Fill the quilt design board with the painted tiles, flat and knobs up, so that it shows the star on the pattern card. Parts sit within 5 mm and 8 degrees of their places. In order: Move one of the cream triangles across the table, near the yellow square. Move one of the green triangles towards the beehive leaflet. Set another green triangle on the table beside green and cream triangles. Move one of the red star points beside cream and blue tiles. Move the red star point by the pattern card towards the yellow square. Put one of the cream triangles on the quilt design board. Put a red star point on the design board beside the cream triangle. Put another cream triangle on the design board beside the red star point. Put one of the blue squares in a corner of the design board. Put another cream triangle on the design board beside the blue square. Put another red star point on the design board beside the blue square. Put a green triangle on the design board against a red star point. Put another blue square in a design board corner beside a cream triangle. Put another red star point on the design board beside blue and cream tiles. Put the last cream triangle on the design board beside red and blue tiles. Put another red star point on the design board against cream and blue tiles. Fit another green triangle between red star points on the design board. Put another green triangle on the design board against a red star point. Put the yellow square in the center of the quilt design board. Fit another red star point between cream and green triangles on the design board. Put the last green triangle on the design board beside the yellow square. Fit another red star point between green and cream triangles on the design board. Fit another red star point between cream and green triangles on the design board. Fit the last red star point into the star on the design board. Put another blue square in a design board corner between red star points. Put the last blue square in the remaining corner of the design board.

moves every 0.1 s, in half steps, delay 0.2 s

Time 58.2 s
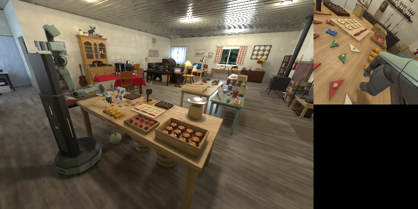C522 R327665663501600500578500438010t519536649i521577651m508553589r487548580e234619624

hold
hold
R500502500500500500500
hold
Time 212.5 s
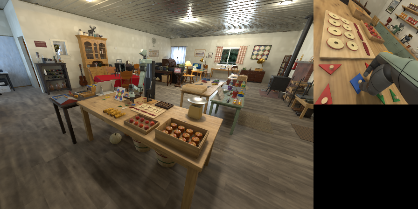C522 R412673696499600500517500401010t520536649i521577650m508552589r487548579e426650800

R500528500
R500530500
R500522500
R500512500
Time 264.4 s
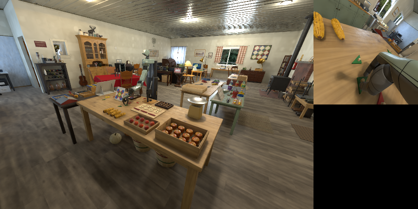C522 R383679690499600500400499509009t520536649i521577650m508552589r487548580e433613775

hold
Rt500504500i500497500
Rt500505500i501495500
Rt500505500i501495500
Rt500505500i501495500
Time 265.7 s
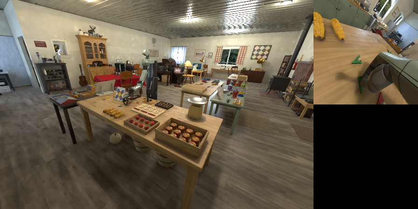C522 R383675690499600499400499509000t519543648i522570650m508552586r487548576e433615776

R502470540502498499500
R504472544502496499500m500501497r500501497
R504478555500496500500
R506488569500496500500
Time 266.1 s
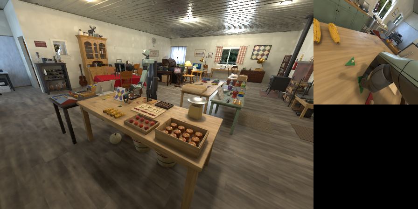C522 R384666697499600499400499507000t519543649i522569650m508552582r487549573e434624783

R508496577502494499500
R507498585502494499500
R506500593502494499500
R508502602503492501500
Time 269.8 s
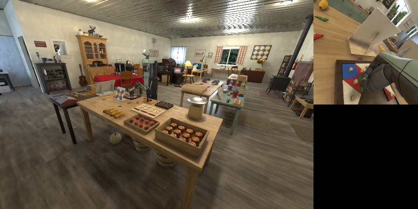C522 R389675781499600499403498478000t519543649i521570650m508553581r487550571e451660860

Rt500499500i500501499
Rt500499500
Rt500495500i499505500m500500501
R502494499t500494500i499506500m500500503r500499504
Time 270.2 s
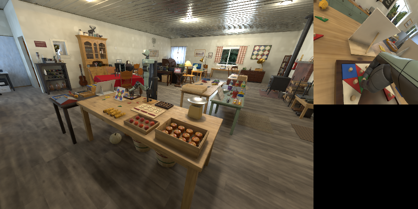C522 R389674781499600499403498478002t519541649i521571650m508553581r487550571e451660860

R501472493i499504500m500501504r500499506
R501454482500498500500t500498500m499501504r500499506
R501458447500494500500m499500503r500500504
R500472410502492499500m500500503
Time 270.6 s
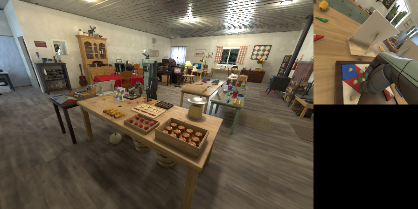C522 R390670780498600499403498477011t519535649i521576650m508554584r487548576e449660856

R501486393502490499500m500500502r500500502
R501494388500490500500m500500502
R502498390497488499500
R498498392497488499500m500499502
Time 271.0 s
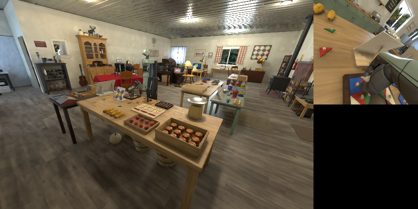C522 R390665761499600500404499471011t519535649i521576650m508554587r487548579e442657837

R494498391498486501500
R488500389498484501500
R478500391498482501500
R469498396497480499500
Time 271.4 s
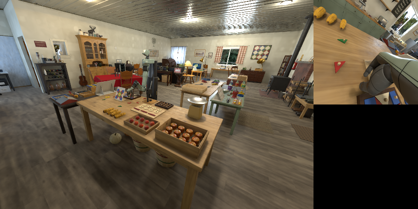C522 R389665737499600500408499462010t519535649i521576650m508553589r487548580e438651820

R460498400497480499500
R452500401496482502500
R448500403496486502500
R449500404498488501500
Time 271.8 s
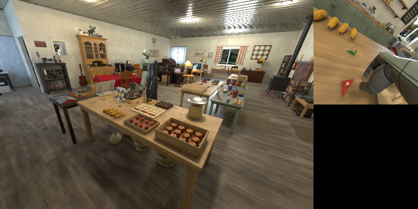C522 R382664714499600501414500449010t519535649i521576650m508553589r487548580e431642804

R452500412496488502500
R454500420496490502500
R460504430496492500500
R466506438496492500500
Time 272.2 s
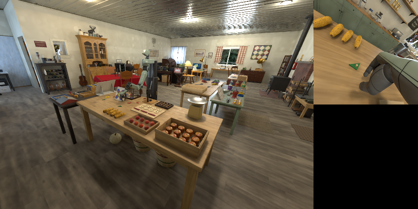C522 R371664693499600501419500441010t519535649i521576650m508553589r487548580e423628790

R468512446496492502500
R476520460
R487534481
R494532496
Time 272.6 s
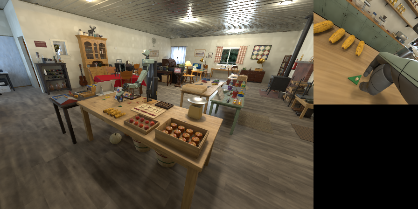C522 R364666680499600501423500437010t519535649i521576650m508553589r487548580e418615781

R496516502498500501500
hold
R501502502
hold
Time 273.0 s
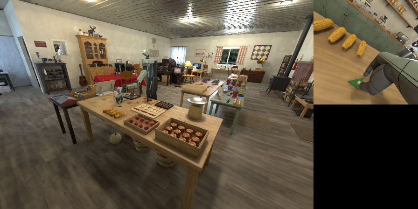C522 R363671678499600500423499436010t519535649i521576650m508553589r487548580e417615781

hold
R500520500
R500538500
R499540498
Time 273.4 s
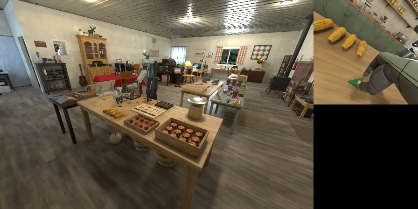C522 R363671679499600499423499436010t519535649i521576650m508553589r487548580e418615781

R499530498
R500516500
hold
hold
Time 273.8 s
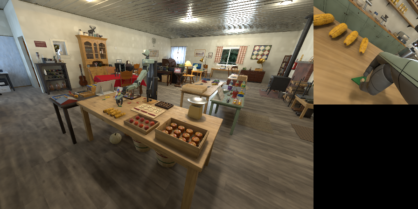C522 R363679678499600500423499436010t519535649i521576650m508553589r487548580e417614780

hold
R500498500
hold
R500498500
hold
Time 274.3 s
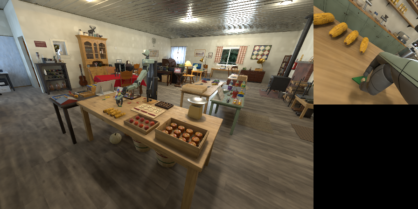C522 R363679678499600500423499436010t519535649i521576650m508553589r487548580e417614780

hold
Rt500505500i500497500
Rt500506500i500495500
Rt500506500i501495500
Rt500506500i501495500
Rt500506500i501495500
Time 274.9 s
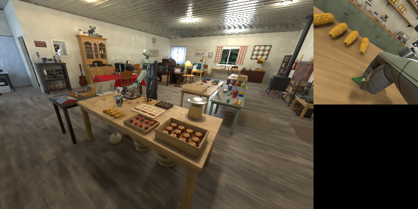C522 R363679678499600500423499436004t519540649i521573650m508553589r487548580e417614780

Rt500501499i500497500
Rt500504498i500496498m500500499r500500499
Rt501506498i501495498m500500496r500500496
R500486500t501508498i501495498
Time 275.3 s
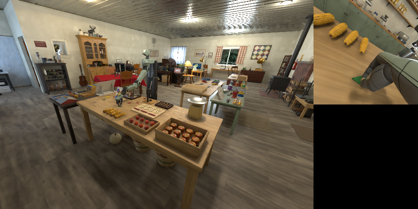C522 R363679678499600500423499436000t519542649i521570651m508553589r487548580e417614780

R501460502m500500496r500500496
R507448510t501506499m500500496r500500497
R514454527500498500500m500500496r500500497
R519462538
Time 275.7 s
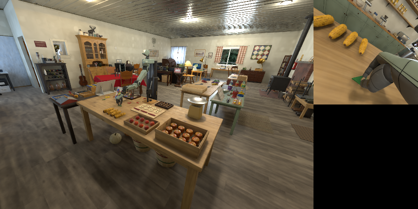C522 R363673679499600499423498436000t519544649i522570650m508553585r487548575e418616782

R523470547502498499500m500500498r500501498
R529480557502496499500
R533490566502496499500
R539496573502496499500
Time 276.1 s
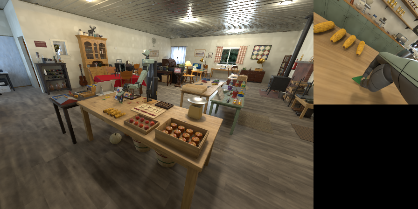C522 R368665687498600499424498435000t519544649i522570650m508553581r487549572e422628790

R543500582502496499500
R546502589502496499500
R548504595504496498500
R546504595504494498500
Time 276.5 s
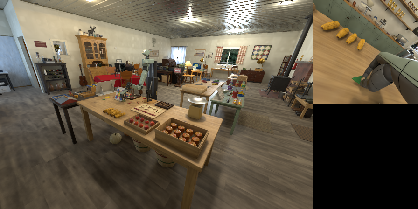C522 R376664704498600498426497433000t519544649i522570650m508553581r487549572e428641805

R543504597503494497500
R537504599503494497500
R532504602504492498500
R522502604502490499500
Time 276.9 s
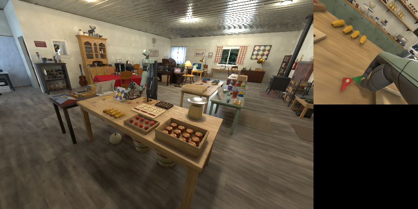C522 R386664725499600498429498430000t519544649i522570650m508553581r487549572e435651822

R512502606502488499500
R503502606504488498500
R497502606504490498500
R492504606502492499500
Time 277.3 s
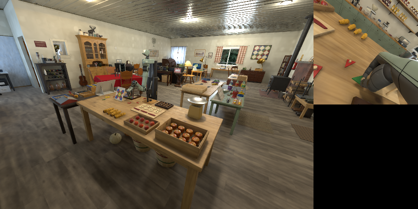C522 R391664748498600498435498424000t519544649i522570650m508553581r487549572e440657840

R490504607502492499500
R490502607502492499500
R490502607502494499500
R489502605504494498500
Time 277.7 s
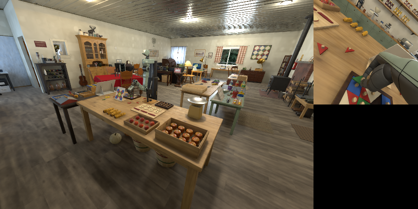C522 R389665771499600498440498420000t519544649i522570650m508553581r487549572e447660855

R489502599504494500500
R487502595503494501500
R489502590502496499500
R493506578502496499500
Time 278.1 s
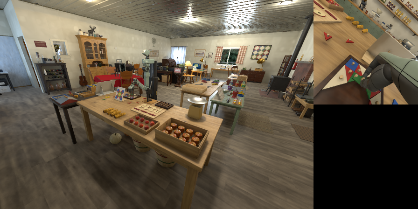C522 R387665793499600499444498417000t519544649i522570650m508553581r487549572e457659863

R494520546
R495528519
R498518505
hold
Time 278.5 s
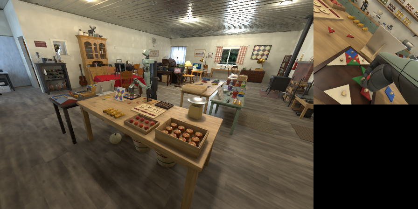C522 R386667807499600499446498416000t519544649i522570650m508553581r487549572e464659865

hold
R499512503500504500500
R500522504500506500500
R502522504
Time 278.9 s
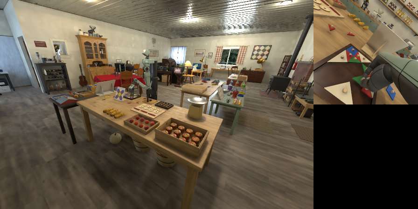C522 R386669807499600499446499416000t519544649i522570650m508553581r487549572e465659865

R500516500
R499512498
R500508500500502500500
R497506503
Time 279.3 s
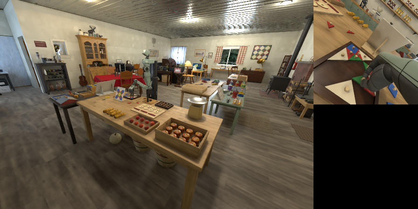C522 R386673808499600499444499417000t519544649i522570650m508553581r487549572e468658867

R494504507
R496502506
R499502503
R500502500
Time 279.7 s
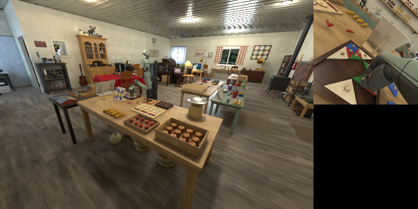C522 R385674808499600499443499418000t519544649i522570650m508553581r487549572e468658867

hold
hold
R500500500t500503499i500497499
R500498500t500501500i500499500
Rt500499500i500501500
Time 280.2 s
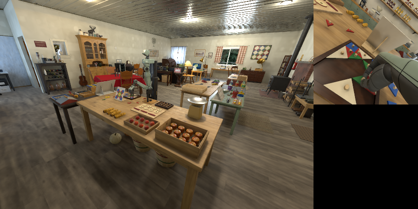C522 R385675808499600499443499418000t519544649i522570650m508553581r487549572e468658867

hold
Rt500499500i500501500
Rt500499500i500501500
Rt500495500i499505500m500500501
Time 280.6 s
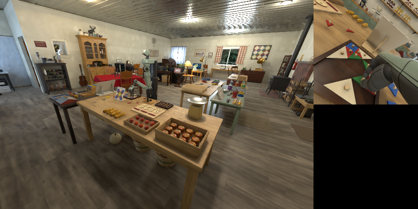C522 R385674808499600499443499418001t519542649i521572650m508553581r487549572e468658867

R498494501t500493500i499506500m500499504r500499504
R496474500m500499506r500499506
R485454496i500501500m500500506r500499506
R451458489500502500500m500500503
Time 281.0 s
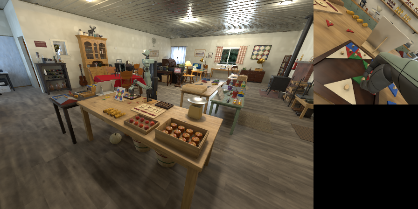C522 R385673809499600499443499418008t519537649i521577650m508552583r487549574e466658866

R416472482500506500500t500500499m500500503r500500502
R399484479502506499500m500500502
R396492478500506500500
R396496478500506500500
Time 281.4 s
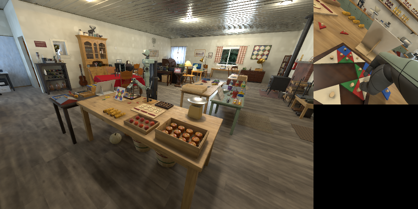C522 R372665806499600499441499419010t519535649i521577650m508552588r487548579e447660858

R397496480501506502500
R396498478499506503500
R396498478
R397498480499504503500
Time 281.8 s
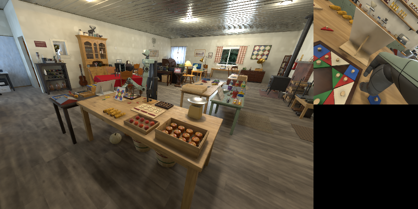C522 R349664801500600500438500422010t519535648i521577650m508552589r487548579e427657851

R395498481
R397500480501504502500
R395498481
R397498480499504503500
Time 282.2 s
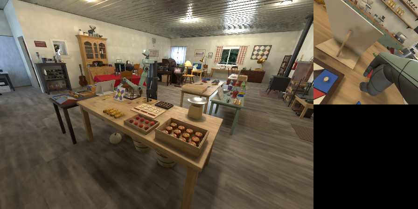C522 R326664797500600500436500423010t519535648i521577650m508552589r487548579e409650846

R398500477499508503500
R398500473500512504500
R399498468500516504500
R400500466499520503500
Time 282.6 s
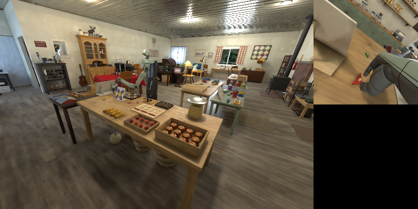C522 R303664792501600500432501426010t519535648i521577650m508552589r487548579e393640841

R403502464497522503500
R412508464498522505500
R428516470500520504500
R457530482500512504500
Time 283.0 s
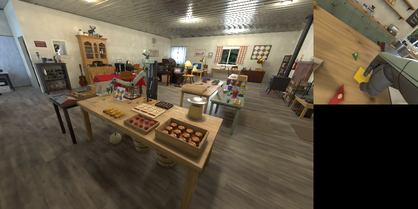C522 R281664785501600500422500437010t519535648i521577650m508552589r487548579e379626834

R485536491
R499526498
R502510499
hold
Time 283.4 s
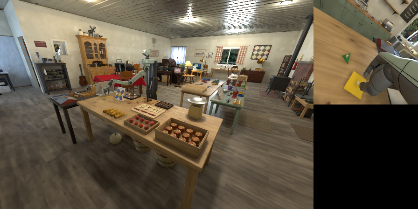C522 R273670782500600500418500443010t519535648i521577650m508552589r487548579e376622832

hold
R502522499
R502542499
R501544497
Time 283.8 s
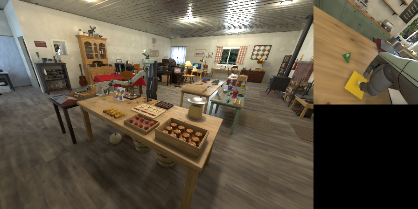C522 R273671781498600499418498443010t519535648i521577650m508552589r487548579e377623832

R499530498
R500516500500502500500
hold
R500502500500500500500
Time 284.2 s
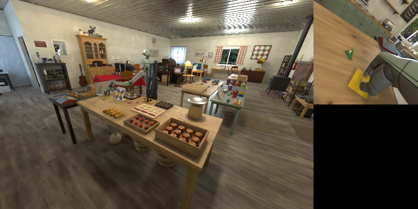C522 R273679781499600500418499443010t519535648i521577650m508552589r487548579e377623832

R500502500
R500500500
R500498500i499500500
R500494500
hold
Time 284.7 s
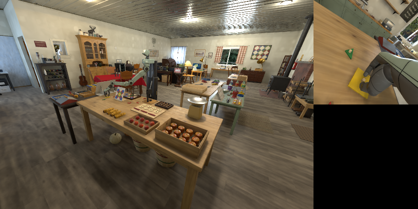C522 R273679781499600500418499443010t519535648i521577650m508552589r487548579e377623832

hold
hold
Rt500503500i500496500
Rt501504500i501494500
Rt500504500i501494500
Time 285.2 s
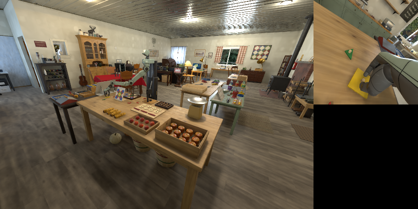C522 R273678781499600500418499443010t519535648i521577650m508552589r487548579e377623832

Rt500504500i501494500
Rt500503500i501494500
Rt500503500i501494500
Rt500500499i500498499
